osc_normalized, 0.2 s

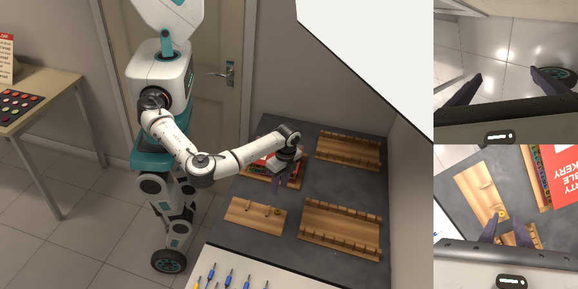R 506 -318 944, 0 1 -100, 74 67 1, 38. L -180 325 394, -34 0 -94, 94 3 -34, 128. Base. Camera 359 -1116 1860, -7 74 -67, 100 8 -2

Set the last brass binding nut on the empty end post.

[0.012, -0.104, -0.202, -0.007, 0.000, 0.176, 0.41, 0.000, 0.000, 0.000, 0.000, 0.000, 0.000, -1.00, 0.000, 0.000, 0.000]
